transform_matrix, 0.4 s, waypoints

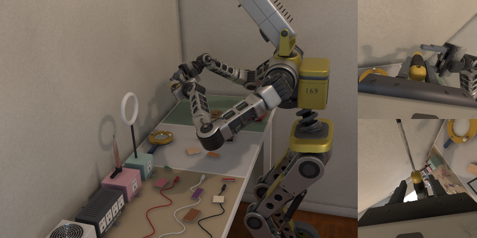R 539 -27 267, 41 86 -30, -40 -13 -91, 58. L 524 8 269, 68 -70 -21, -61 -70 37, 32. Base. Camera -141 1696 949, 33 -84 -42, -94 -33 -8
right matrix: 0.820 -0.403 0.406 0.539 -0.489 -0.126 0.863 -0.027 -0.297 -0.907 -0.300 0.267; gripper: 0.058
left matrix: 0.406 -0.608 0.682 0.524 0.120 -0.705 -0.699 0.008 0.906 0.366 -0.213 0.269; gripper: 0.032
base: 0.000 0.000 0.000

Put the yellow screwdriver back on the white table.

right matrix: 0.819 -0.403 0.408 0.546 -0.491 -0.125 0.862 -0.013 -0.296 -0.907 -0.300 0.263; gripper: 0.018
left matrix: 0.404 -0.609 0.682 0.523 0.121 -0.704 -0.700 0.008 0.907 0.366 -0.211 0.270; gripper: 0.000
